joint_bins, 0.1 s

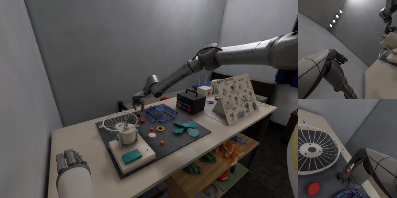R joints 74 45 -105 67 65 -22 52, 822 -280 65, 0 1 -100, 98 20 0, 19, tips 15 26 134, 16 76 136, 7 47 80, -11 43 72. L joints -15 18 -15 125 -14 -18 14, 544 256 157, 81 -3 -59, -56 29 -78, 104, tips 9 10 133, 25 -112 135, 7 -113 135, -11 -113 131. Torso joints 761. Base. Camera 210 315 507, 60 -69 -39, -76 -65 -1

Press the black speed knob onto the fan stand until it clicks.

128 128 128 128 127 128 129 48 128 128 128 128 128 128 128 128 128 128 128 128 128 128 128 128 128 128 128 255 128 128 128 128 128 128 128 128 128 128 128 128 128 128 128 128
